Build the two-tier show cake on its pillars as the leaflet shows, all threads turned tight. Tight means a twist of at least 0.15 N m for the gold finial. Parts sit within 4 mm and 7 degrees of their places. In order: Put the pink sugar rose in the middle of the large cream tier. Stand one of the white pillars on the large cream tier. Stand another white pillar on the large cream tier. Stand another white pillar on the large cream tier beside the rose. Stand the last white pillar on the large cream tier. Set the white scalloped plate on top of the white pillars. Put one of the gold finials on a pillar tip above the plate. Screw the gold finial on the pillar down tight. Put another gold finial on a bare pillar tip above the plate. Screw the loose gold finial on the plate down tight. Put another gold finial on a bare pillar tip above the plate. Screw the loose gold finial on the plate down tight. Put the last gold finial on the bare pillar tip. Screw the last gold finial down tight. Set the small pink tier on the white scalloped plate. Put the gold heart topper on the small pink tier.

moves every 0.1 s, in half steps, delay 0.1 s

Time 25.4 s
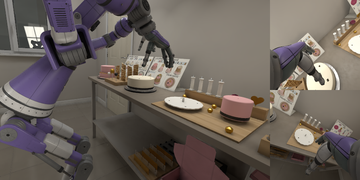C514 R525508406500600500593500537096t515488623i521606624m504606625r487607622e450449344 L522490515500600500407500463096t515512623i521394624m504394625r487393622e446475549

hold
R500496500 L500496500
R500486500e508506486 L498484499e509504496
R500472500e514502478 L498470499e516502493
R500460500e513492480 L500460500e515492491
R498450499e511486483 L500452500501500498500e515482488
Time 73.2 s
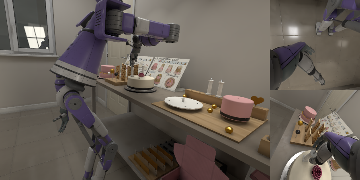C514 R497518547500600499480501598038t515520625i524573625m506573625r490540566e550467466 L365635492478540411476409465096t515512623i521394624m504394625r487393622e371522514

R535440482500512500500
R574464464500526500500e516474432
R611486446500538500500e519486401
R628500434500546500500e514498386
R627502428500546500500e505502390
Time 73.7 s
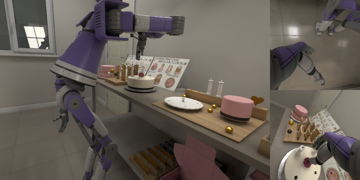C514 R515506538500600499502501600038t515520625i524573625m506573625r490540566e554459446 L365635492478540411476409466096t515512623i521394624m504394625r487393622e371522514

R623500423498546499500e497502390
R618502420498546499500e490502395
R614500415500546500500e481500401
R612500410500546500500e475502407
R612500410498548499500e473502418
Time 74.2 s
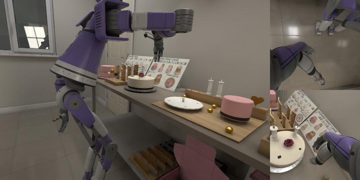C514 R547507517499600500544501590038t515520625i524573625m506573625r490540566e550460418 L365635492478540411476409466096t515512623i521394624m504394625r487393622e371522514

R610500413499546497500e472502431
R616500412499548497500e472502438
R614502415498548499500e477502453
R615502416500548500500e482502465
R617498417501546498500e485500474
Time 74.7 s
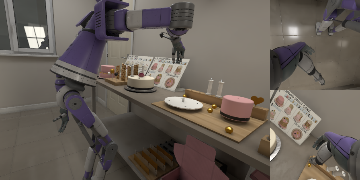C514 R574507495499600500575501566038t515520625i524573625m506573625r490540566e545461405 L365635492478540411476409465096t515512623i521394624m504394625r487393622e371522514

R619498418499546497500
R618500420498546499500
R614508422498546499500
R608518428499544497500
R583542446499534497500
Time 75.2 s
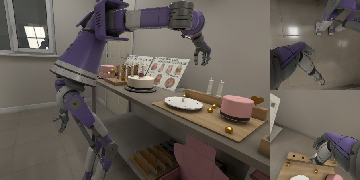C514 R606507474499600500596501528038t515520625i524573625m506573625r490540566e543461402 L365635492478540411476409466096t515512623i521394624m504394625r487393622e371522514

R553560467499520497500
R526562485498510499500e505512510
R508550495e503506507
R501526503
R499510502
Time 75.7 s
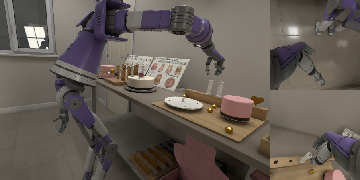C514 R619521465499600500599501510038t515520625i524573625m506573625r490540566e545464405 L365635492478540411476409465096t515512623i521394624m504394625r487393622e371522514

hold
hold
R500514500
R502530501
R502542501
